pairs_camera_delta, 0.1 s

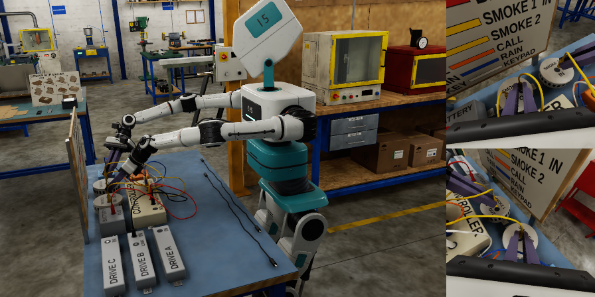R -503 110 1650, -27 90 -35, -90 -11 41, 12. L -451 156 1512, -68 67 30, 7 -34 94, 12. Base. Camera 720, -4 -94 -34

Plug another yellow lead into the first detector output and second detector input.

R: position x=+0 y=+6 z=+2 grip=-12 | L: position x=+0 y=+6 z=+2 rotation rx=-0.1 ry=+0.0 rz=+0.1 grip=-12 | base forward=+0 left=+0 turn_left=+0.0
